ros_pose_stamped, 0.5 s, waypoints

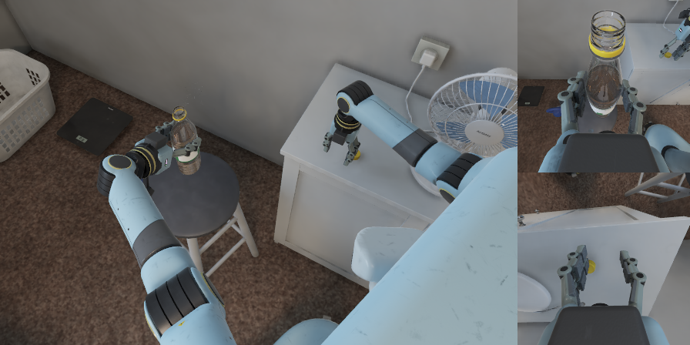R 412 -428 844, -1 0 -100, 96 27 -1, 55. L 633 -85 1018, 27 -84 -47, -96 -29 -2, 55. Camera 109 187 1799, 37 -36 -86, -68 -73 2
right_pose: {position: {x: 0.4120, y: -0.4276, z: 0.8439}, orientation: {x: -0.604, y: -0.797, z: 0.005, w: 0.006}}
right_gripper: {position: 0.0546}
left_pose: {position: {x: 0.6333, y: -0.0853, z: 1.0184}, orientation: {x: 0.687, y: -0.514, z: 0.418, w: 0.297}}
left_gripper: {position: 0.0546}

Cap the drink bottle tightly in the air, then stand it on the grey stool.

right_pose: {position: {x: 0.4001, y: -0.4570, z: 0.8417}, orientation: {x: -0.605, y: -0.797, z: 0.004, w: 0.006}}
left_pose: {position: {x: 0.6330, y: -0.0850, z: 1.0197}, orientation: {x: 0.685, y: -0.517, z: 0.422, w: 0.293}}
left_gripper: {position: 0.0518}
